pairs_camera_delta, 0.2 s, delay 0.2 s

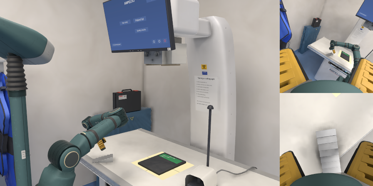R -244 363 1565, 50 84 18, 12 14 -98, 87. L -917 -29 910, 50 -5 87, 85 -17 -50, 87. Camera 689, 0 -99 -14

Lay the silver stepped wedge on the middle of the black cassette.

R: position x=+5 y=+13 z=+3 rotation rx=+0.0 ry=+0.1 rz=+0.0 grip=+1 | L: position x=+0 y=+0 z=+0 grip=+1
